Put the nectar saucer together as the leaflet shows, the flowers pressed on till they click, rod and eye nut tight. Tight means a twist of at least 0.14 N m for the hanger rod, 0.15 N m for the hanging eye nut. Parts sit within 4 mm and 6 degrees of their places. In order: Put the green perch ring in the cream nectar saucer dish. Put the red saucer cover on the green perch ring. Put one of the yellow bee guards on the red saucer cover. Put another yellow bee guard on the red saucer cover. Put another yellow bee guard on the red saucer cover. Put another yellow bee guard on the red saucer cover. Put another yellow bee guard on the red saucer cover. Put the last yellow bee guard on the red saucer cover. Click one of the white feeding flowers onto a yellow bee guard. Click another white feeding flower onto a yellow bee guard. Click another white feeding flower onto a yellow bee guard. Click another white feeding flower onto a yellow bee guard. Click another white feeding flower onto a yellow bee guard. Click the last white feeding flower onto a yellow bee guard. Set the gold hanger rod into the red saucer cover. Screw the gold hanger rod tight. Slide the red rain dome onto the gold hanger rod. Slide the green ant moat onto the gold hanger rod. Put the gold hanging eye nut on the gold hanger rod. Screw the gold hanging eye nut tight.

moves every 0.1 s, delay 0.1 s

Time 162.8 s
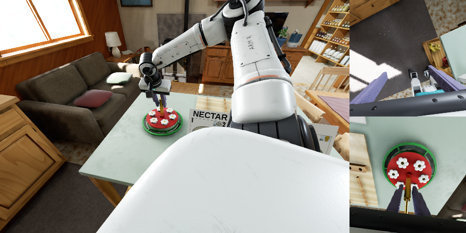C540 R481604395507594532403500522028e541511350 L390535237500600500547500588128e422483170 E438540

R499495499483500504500
R500495499483500504500
R500496499486500503500
R499497499491500502500
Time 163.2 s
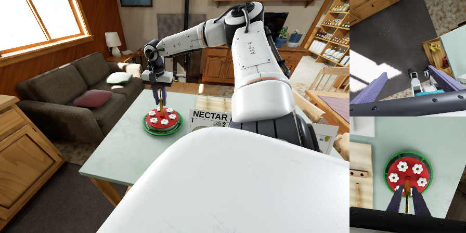C540 R481602394501600507403500523028e541515352 L390535237500600500547500588128e422483170 E438540

R499498499495500501500
hold
hold
hold
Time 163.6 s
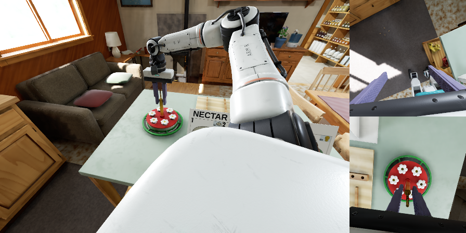C540 R481601394500600500403500522028e540516352 L390535236500600500547500588128e422483170 E438540

R500500500501500500472
hold
hold
hold
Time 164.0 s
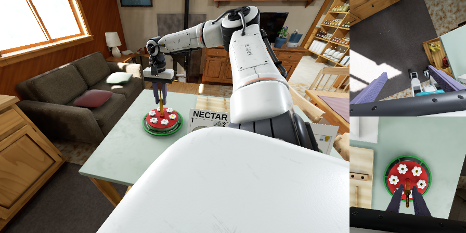C540 R481601394500600501403500522028e541515352 L390535237500600500547500588128e422483170 E438540

hold
hold
R500500500500512500500
R500501500500533500500
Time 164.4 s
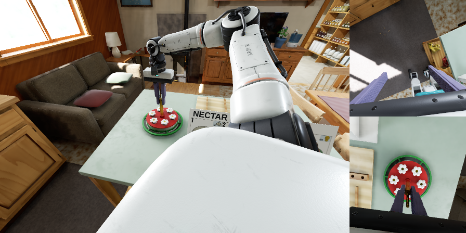C540 R481601394500600501403500525017e541515352 L390535237500600500547500588128e422483170 E438540

R500501500500548500500
R500501500500552500500
R500501500500552500500
R501501500500552500500
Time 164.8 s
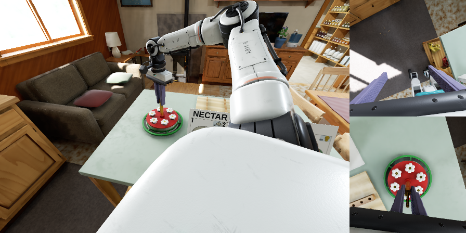C540 R481601394501600500442500582017e538512351 L390535237500600500547500588128e422483170 E438540

R501501500500553500500
R501501500500553500500
R501501500500552500500
R500501500500552500500e496494497
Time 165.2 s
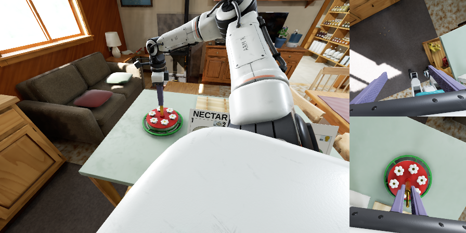C540 R481601394501600500519500598017e535508349 L390535237500600500547500588128e422483170 E438540

R500501499500553500500
R500501499500553500500
R500501499500552500500
R500501499500552500500
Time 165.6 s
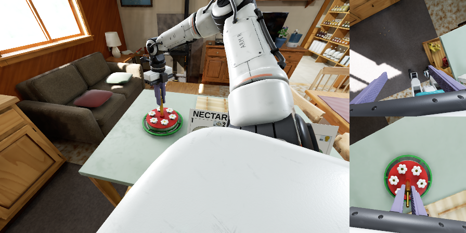C540 R481601394500600500584500555017e532505348 L390535237500600500547500588128e422483170 E438540

R500501499500553500500
R500501499500553500500
R500501499500552500500
R500501499500552500500e493494496
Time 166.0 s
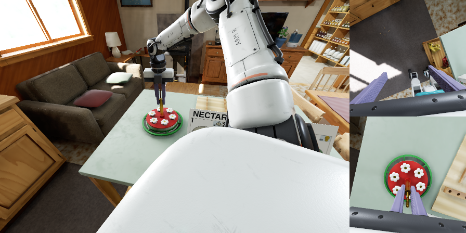C540 R481601394500600499598500478017e527500345 L390535237500600500547500588128e422483170 E438540

R500501499500552500500e499498499
R500501499500552500500e500500500
R499501499500553500500e499500500
R499501499500553500500e500500500
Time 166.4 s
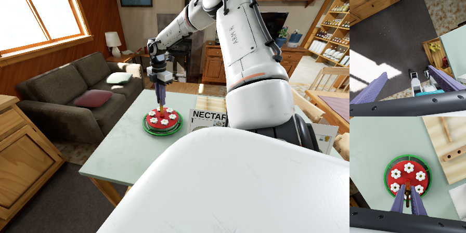C540 R481601394499600500552500415017e526499345 L390535236500600500547500588128e422483170 E438540

R499501499500552500500
R499501500500552500500
R499501500500540500500
R499501500500519500500
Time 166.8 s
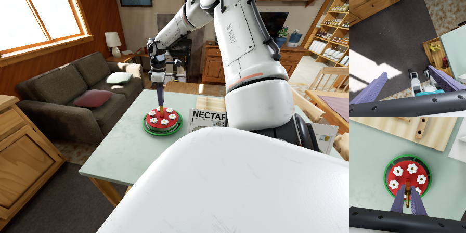C540 R481601394499600500477500403017e522497343 L390535237500600500547500588128e422483170 E438540

hold
hold
hold
R499501500500500500511
hold
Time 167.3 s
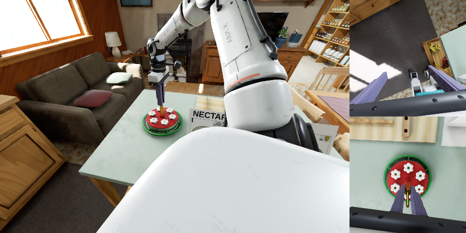C540 R481601394499600500468500405017e522497342 L390535237500600500547500588128e422483170 E438540

hold
hold
hold
hold
